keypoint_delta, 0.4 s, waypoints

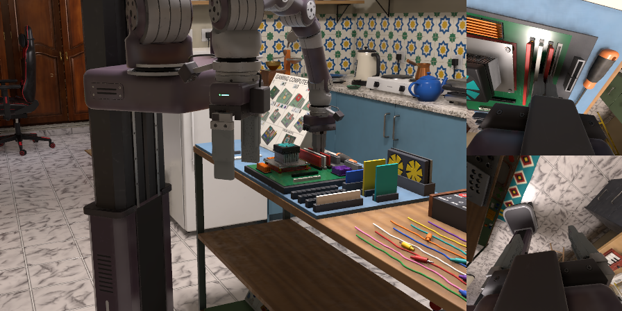R 4 215 842, 0 100 0, -38 0 -92, 94. L 272 437 1832, 0 100 0, 92 0 39, 6. Base. Camera 512, 0 24 97, 100 1 0

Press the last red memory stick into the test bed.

R499500499501500500501501500 L511500505479501490489498495 B500501500
